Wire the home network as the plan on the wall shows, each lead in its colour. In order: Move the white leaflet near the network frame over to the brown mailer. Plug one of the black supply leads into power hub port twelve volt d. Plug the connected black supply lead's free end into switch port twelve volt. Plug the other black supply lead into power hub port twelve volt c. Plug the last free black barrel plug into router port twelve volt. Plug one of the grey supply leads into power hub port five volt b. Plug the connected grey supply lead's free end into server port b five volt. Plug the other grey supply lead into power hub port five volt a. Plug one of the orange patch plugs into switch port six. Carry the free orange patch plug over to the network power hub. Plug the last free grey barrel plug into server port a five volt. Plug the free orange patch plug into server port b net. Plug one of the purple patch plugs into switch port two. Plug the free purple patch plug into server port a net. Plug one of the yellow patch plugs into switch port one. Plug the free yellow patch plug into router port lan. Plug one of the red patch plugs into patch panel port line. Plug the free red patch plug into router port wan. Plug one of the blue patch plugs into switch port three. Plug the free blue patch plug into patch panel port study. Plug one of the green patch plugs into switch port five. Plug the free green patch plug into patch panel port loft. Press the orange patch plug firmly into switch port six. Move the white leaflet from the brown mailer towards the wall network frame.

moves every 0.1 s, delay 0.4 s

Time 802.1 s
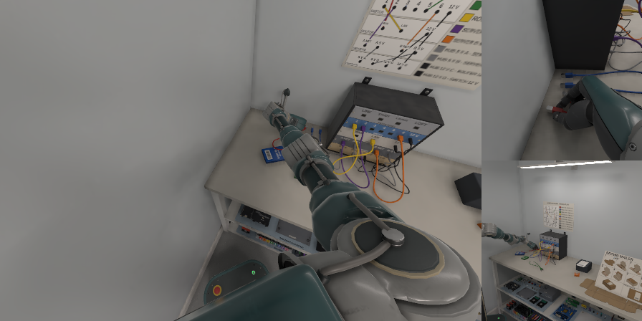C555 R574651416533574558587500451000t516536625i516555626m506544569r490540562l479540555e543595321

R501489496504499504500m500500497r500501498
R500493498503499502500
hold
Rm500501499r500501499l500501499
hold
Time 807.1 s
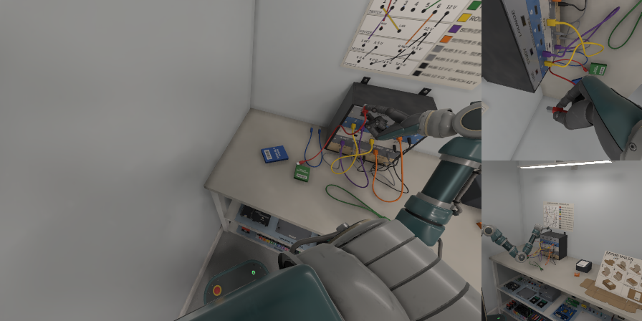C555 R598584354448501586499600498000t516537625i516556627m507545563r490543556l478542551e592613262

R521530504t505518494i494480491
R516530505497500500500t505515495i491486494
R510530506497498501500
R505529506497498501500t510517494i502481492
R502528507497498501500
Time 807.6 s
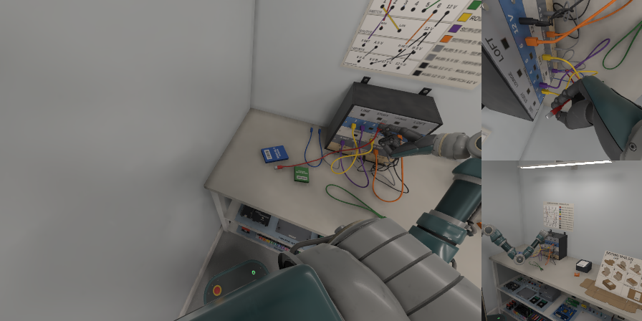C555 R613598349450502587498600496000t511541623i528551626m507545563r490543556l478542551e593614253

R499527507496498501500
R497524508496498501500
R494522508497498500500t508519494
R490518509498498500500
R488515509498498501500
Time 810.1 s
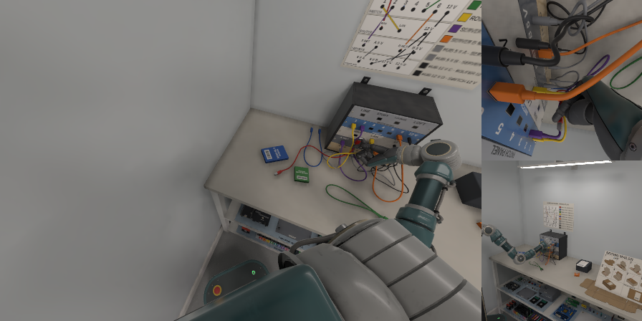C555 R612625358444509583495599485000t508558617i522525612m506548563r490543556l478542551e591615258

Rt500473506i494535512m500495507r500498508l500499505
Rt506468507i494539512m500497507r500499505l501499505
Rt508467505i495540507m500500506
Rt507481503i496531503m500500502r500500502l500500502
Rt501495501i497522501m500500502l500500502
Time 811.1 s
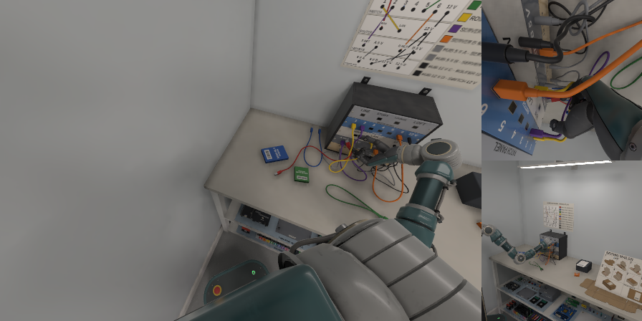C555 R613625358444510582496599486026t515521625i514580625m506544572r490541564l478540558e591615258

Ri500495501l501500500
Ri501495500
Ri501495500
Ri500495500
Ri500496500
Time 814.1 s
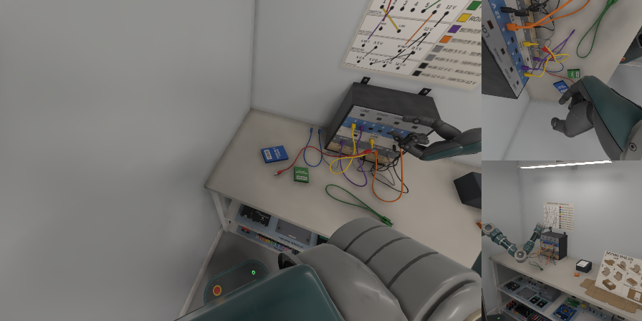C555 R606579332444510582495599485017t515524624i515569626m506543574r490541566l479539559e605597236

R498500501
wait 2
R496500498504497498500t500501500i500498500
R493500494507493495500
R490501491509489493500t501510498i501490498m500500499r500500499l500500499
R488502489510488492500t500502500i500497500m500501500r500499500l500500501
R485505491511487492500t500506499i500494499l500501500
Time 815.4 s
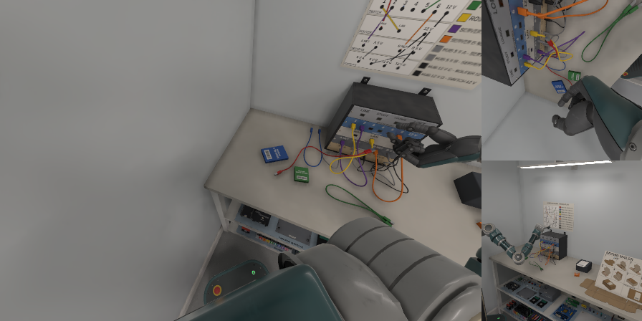C555 R600580328431504572508600501009t515530624i516563625m506544574r490540566l479539560e601602234

R483516503512487492500t500499501
R483516503512487492500
R483516503511487492500
R484516503511486491500
R484516503511486491500
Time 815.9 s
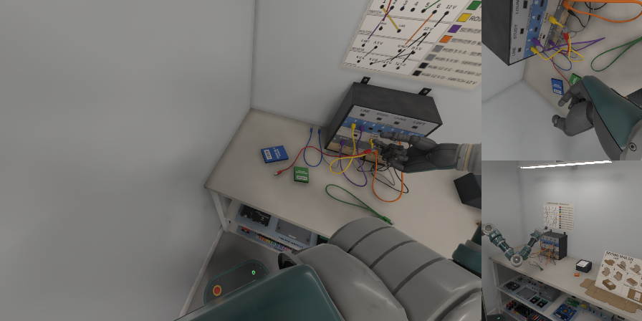C555 R593586328416502555519595525010t515529624i515564625m506544575r490540566l479539560e597608234

R484516503511487492500
R483516504512487492500
R483516505512487492500
R483516505511487491500
R483515505511487491500
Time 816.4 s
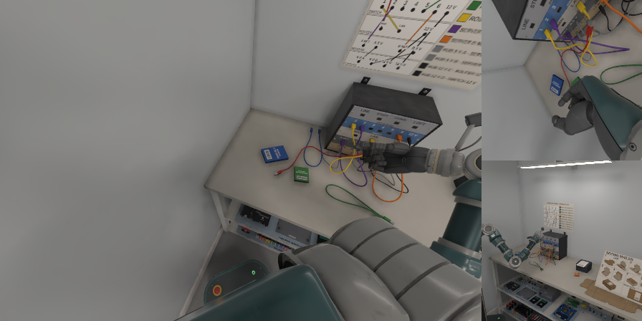C555 R585594328406506534523584549011t515529625i515564625m506544575r490540566l479539560e592613236

R483515506511487492500
R484514507512487492500
R484515507512487491500
R484515507511487491500
R483514508511487492500
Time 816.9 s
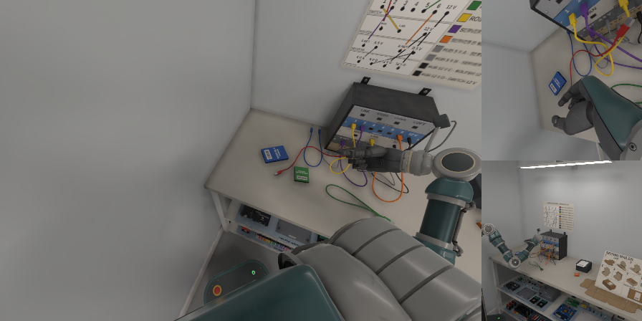C555 R577603330402515513520569570011t515529625i515564625m506544575r490540566l479539560e589617238

R484513508512487492500
R484514509512487492500
R484514509511487491500
R483513510511487491500
R484513510512487491500
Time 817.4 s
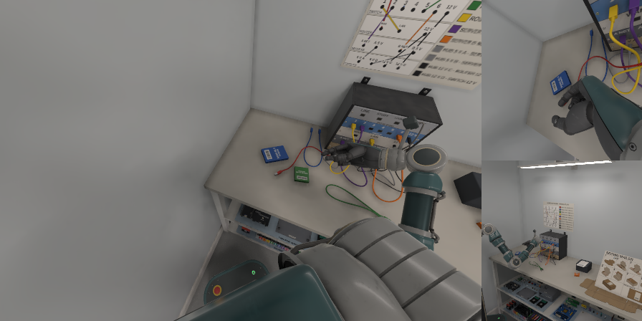C555 R569611333404528494510551586011t515529625i515564625m506544575r490540566l479539560e587619243

R484514510512487492500
R484513510512487492500
R484513510511487492500
R484513510511487492500
R484514511512487492500
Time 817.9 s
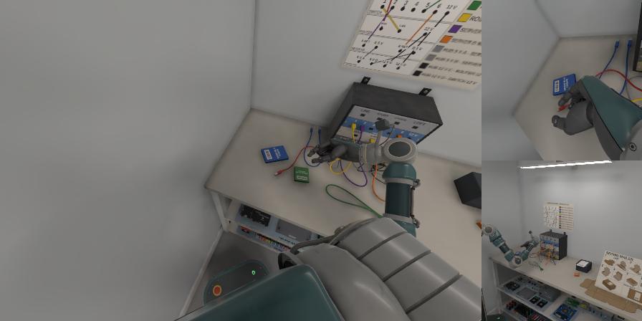C555 R561619338413545480494531595011t515529625i515564625m506544575r490540566l479539560e586619249

R484513510512487491500
R485512509512487491500
R486511508511487492500
R488512507510489493500
R489514506508491494500
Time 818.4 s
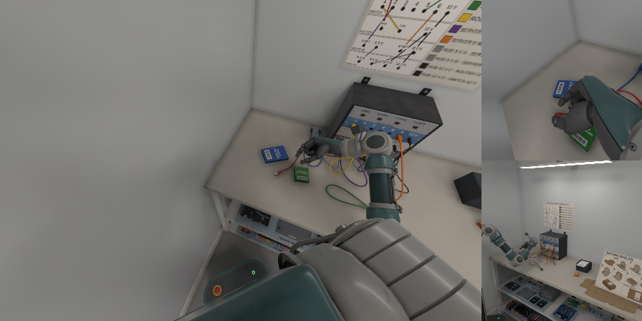C555 R554627343426561472475514596011t515529625i515564625m506544575r490540566l479539560e586619256

R492520503505495496500
R495525502
R497524500501500500500
R498518499
R499509499
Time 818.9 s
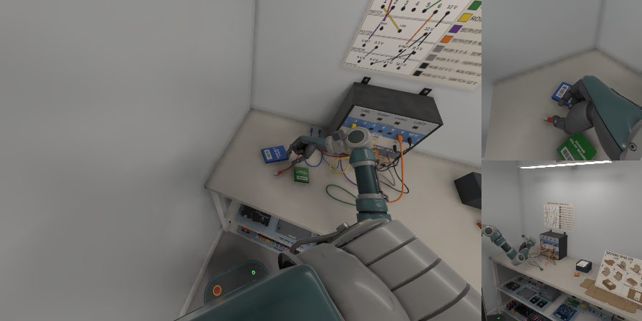C555 R548634347442575470456502590011t515529625i515564625m506544575r490540566l479539560e585619262

hold
hold
hold
hold
hold
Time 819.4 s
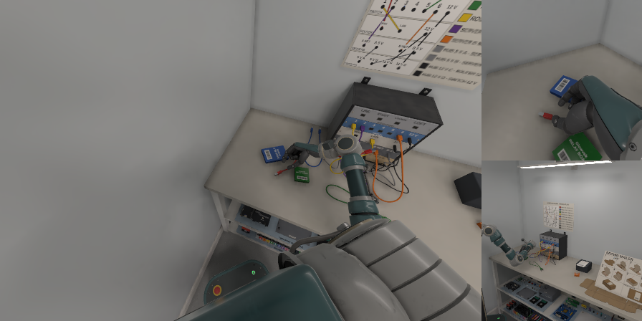C555 R547645348443577471454500589011t515529625i515564625m506544575r490540566l479539560e582621261

R500499498
hold
R500499498
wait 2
R495504496499499501500
R490509493499497501500
R486513491499496502500
R486514491499497502500
R489513493
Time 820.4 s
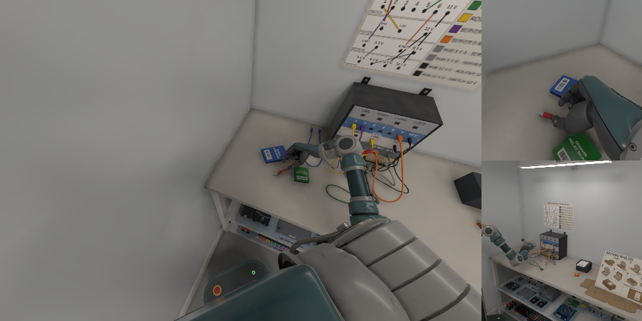C555 R547644348443577471454500589011t515529625i515564626m506544575r490540566l479539560e583621261

R495511495500499500500
R498509497
R499508499
R499506499
R500505499
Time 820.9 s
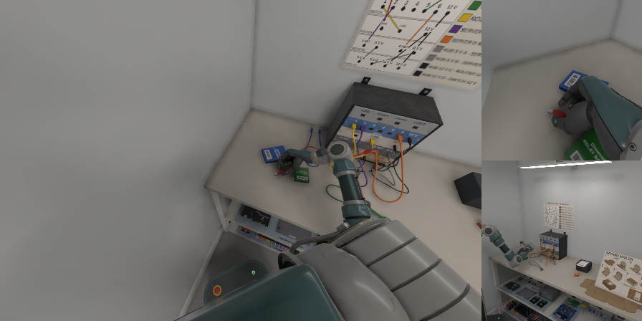C555 R541651345442575467450500587011t515529625i515564625m506544575r490540566l479539560e580623259

hold
Rt498500500i499501500
hold
Rt497501500
Rt496501499
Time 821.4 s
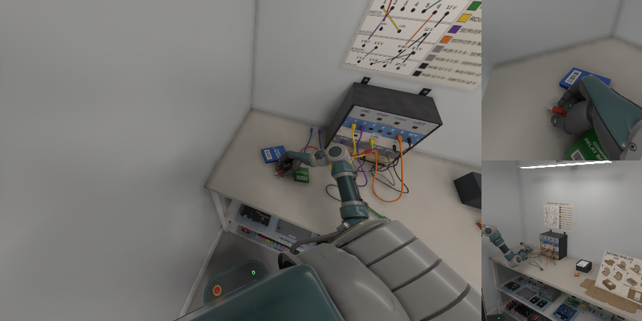C555 R541654345442575467450500587011t517528625i516564625m506544575r490540566l479539560e579624260

Ri498501500
R499503499t497504500i499498500
Rt498505500i500496500
hold
Rt498506500i500494500
Rt498505500i500494500
Rt498506500i500493500
Rt499506499i501492499
Rt499506500i501490499
Rt499506498i501491497m500500499r500500499
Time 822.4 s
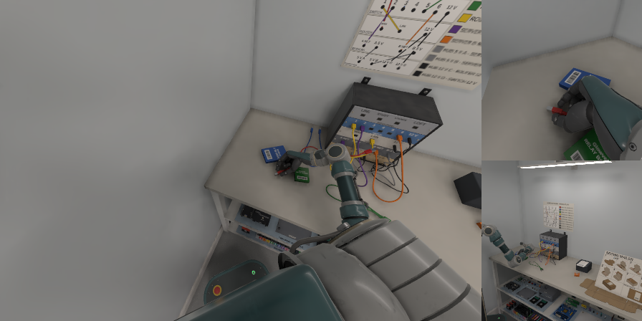C555 R541653345442575467450499587006t517532625i516562626m506544575r490540566l479539560e579624260

Rt500515494i503482493m500500497r500500498l500501498
Rt501524489i505474488r500500497l501500497
Rt501527488i505472487m500500497r500500497l501500497
R499502498m500500497r500500497l501500497
R500498498i505473487m500500497r500500497
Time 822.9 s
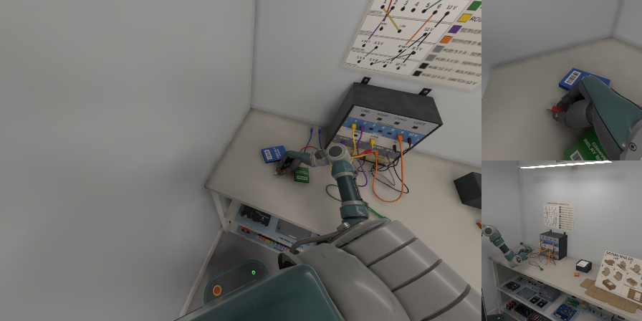C555 R541653345442575467450499587000t517537626i516558627m506544574r490540566l479539560e579624260

R500492498m500500497r500500497l500500498
R499486498m500500497r500500497l500500498
R499483499t501519492i503480491m500500497l500501498
R499484499t501512496i502486495m500500497r499501497l500501498
R500487500m500500497l500501498
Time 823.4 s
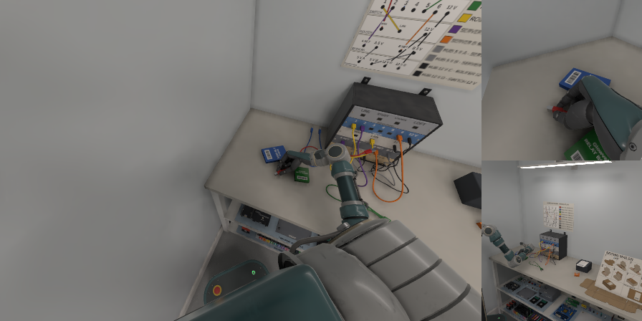C555 R541653345442575467450500587000t516538625i516556626m506544569r491540561l479539555e579624260

hold
Ri501486495m500501498r500501499l500501499
hold
hold
R501484501495504502500t502515494i502485494r500502499e500499505
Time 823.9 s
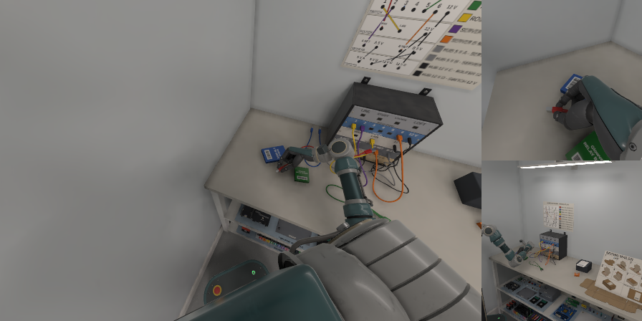C555 R541646344443575467450500587000t515537625i517557626m507544565r490540557l479540552e581622260

R503468504490508504500t503517494i503483494
R504455508487510506500
R504450508486511506500
R505447508485511506500i501482493
R504446508485511506500
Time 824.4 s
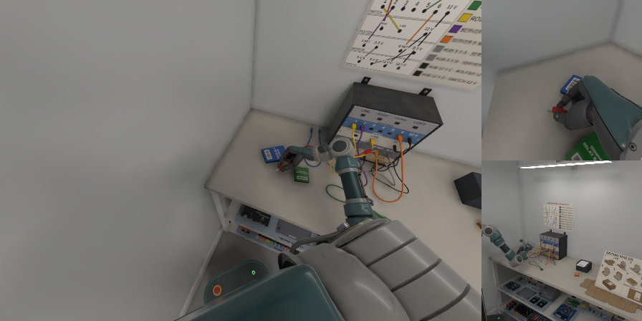C555 R541644345441573466451502587000t515537625i516557626m507545563r490542556l478541551e581622260

R505447508485511507500
R504448508485511507500
R505451507485512507500
R506453506485512506500
R508454506485511507500
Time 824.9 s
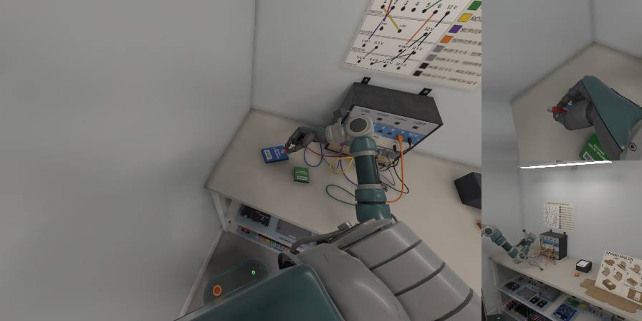C555 R543619349428558462468521592000t516538624i516557626m507545563r490543556l478541551e586617269

R509454506485511507500
R511455506485511507500
R512454506485511507500
R514454506485511508500
R517454506485511508500e517471510
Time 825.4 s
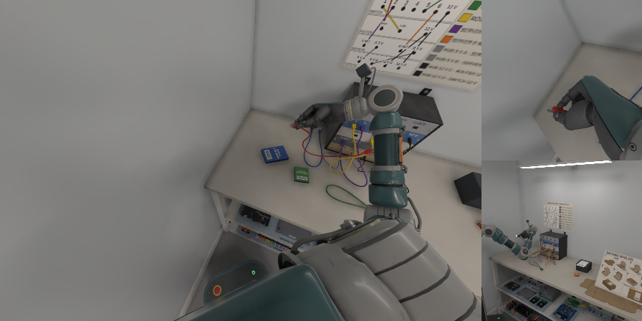C555 R546593353415539465482542589000t516538624i516557626m507545563r490543556l478541551e591609278

R518454505485511508500e521466505
R519455505485511508500e519466505
R519458505485511508500
R518462505485511508500
R518464504485510508500
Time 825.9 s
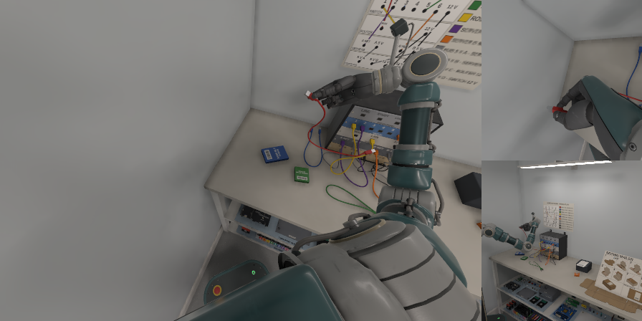C555 R553569358405519475492563577000t516538624i516557626m507545563r490543556l478541551e598596284

R518466502486511508500
R518466502486512507500
R518467501487512506500
R519467501488514504500
R519468500489516502500
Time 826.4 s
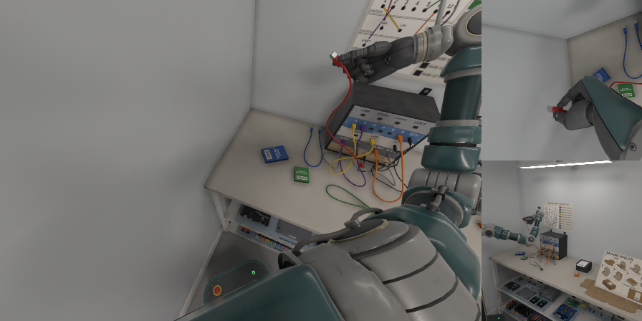C555 R563548362400500491495581559000t516538624i516557626m507545563r490543556l478541551e605581287

R519468500489517501500
R520468500489517501500
R520469500489517501500
R520470499489516501500
R519471499489516501500
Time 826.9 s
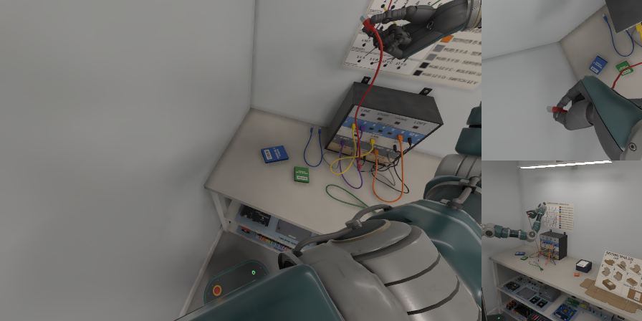C555 R573531364402492516499592539000t516538624i516557626m507545563r490543556l478541551e609569286

R518472499490517500500
R517472499490517500500t503520492i504479491
R517473499490516501500t504523490i505476489
R514477499491514501500t505526489i506473487
R511482499493511500500t505529487i506470485
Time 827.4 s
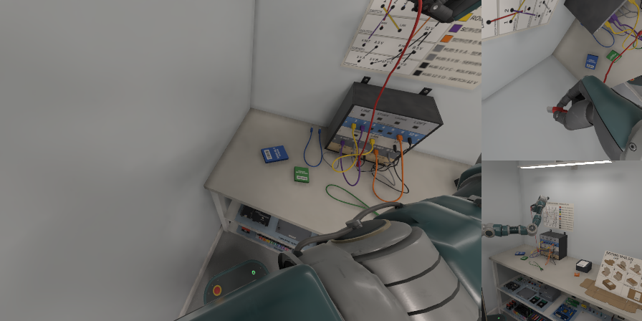C555 R584516366411497545507598519000t516538624i516557626m507545563r490543556l478541551e612553284

R505490499496506500500t506531485i507467483
R501496499t506533483i507466481
hold
hold
hold
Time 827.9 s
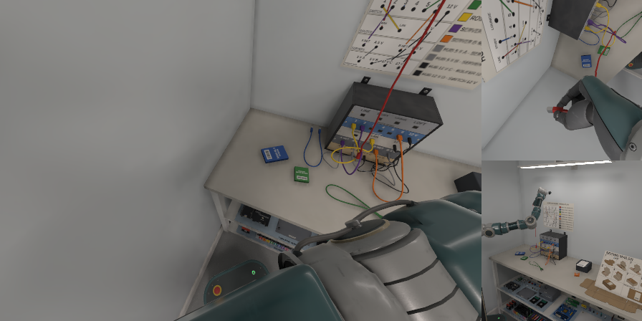C555 R593505367426506567509600501000t516539624i516557626m507545563r490543556l478541551e613536280

hold
R498500497
hold
hold
hold
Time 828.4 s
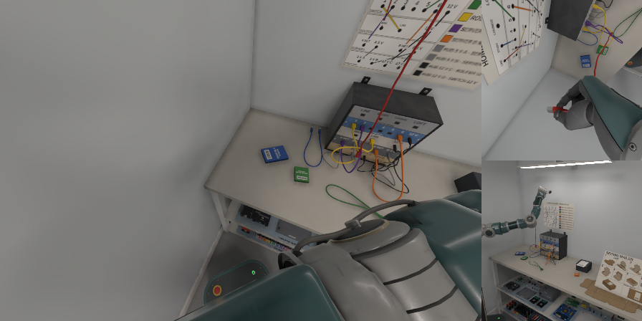C555 R593504368427507568509600500000t516539624i516557626m507545563r490543556l478541551e612535280

hold
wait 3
R489497496499497499500
R478495494499494498500
R468493493499491498500
R464493492498489498500
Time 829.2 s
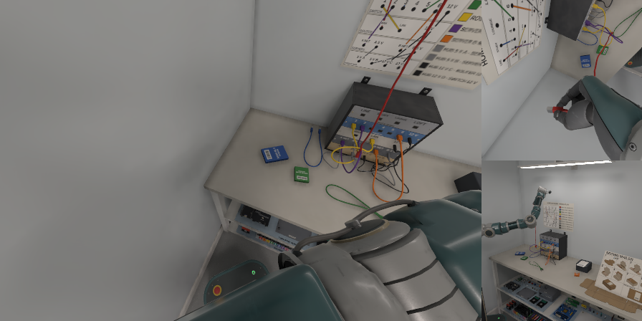C555 R593504367427507568509600500000t516539624i516557626m507545563r490543556l478541551e613535280

R462493492498488497500
R462494491498489497500
R462495490499489498500
R463496488499489498500
R464499487500489498500t507532484
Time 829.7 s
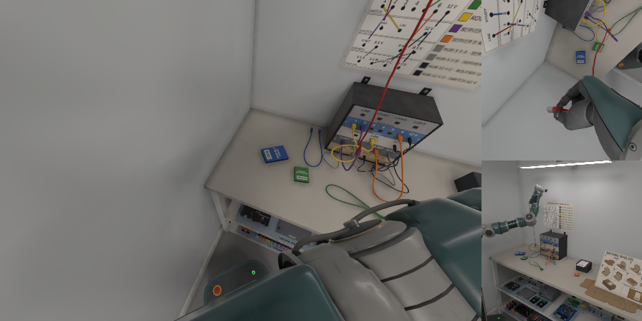C555 R580502365419511557512599498000t516539624i516557626m507545563r490543556l478541551e612531280

R465501487501489499500
R466504486501488500500
R467506485502487500500
R468507484503488500500
R468508484503488500500
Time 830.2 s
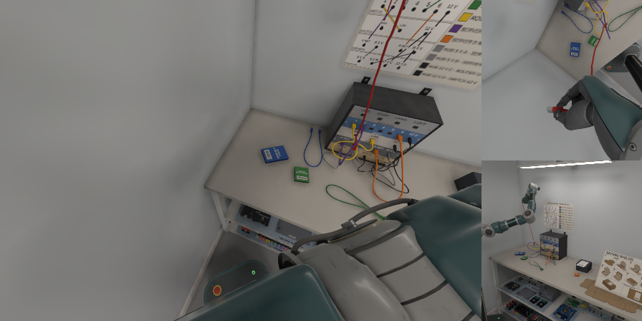C555 R561501359410515540516599500000t516539624i516557626m507545563r490543556l478541551e610525280

R468509484502489500500
R468509484502489500500
R469509484502489500500
R470508484503489500500
R474507486502491500500
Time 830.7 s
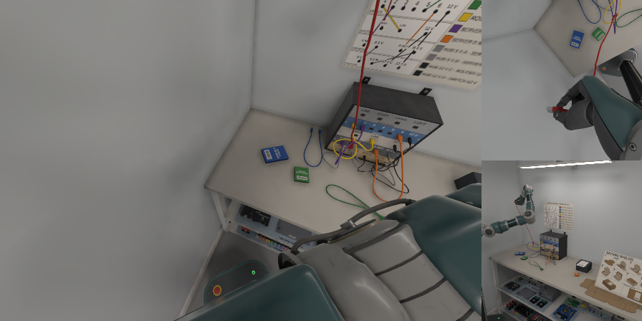C555 R545504352403514521516599507000t516539624i516557626m507545563r490543556l478541551e610526281

R480505489501493500500
R488503493
hold
hold
hold
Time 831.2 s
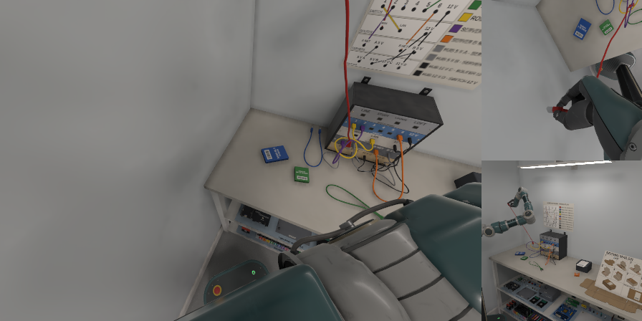C555 R530509344401513504514598513000t516539624i516557626m507545563r490543556l478541551e609526282

hold
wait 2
R506494503500503500500
R514489509500505501500
R521484513500508501500e499499501
R523482515499509502500
